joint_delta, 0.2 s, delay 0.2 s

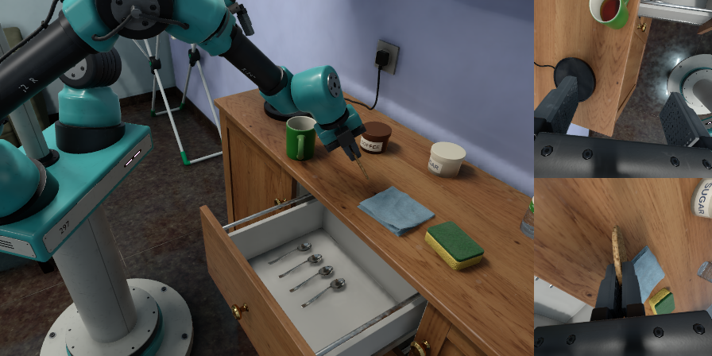R joints -29 59 89 -62 19 -34, 739 142 321, 45 22 -86, 78 37 51, 4. L joints 2 -4 130 146 -31 -26, 412 250 515, 43 -1 -90, -64 -70 -30, 94. Camera 767 -673 831, -22 77 -60, 96 27 0

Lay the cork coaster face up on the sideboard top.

R503516492499497496496 L500500500501500499500
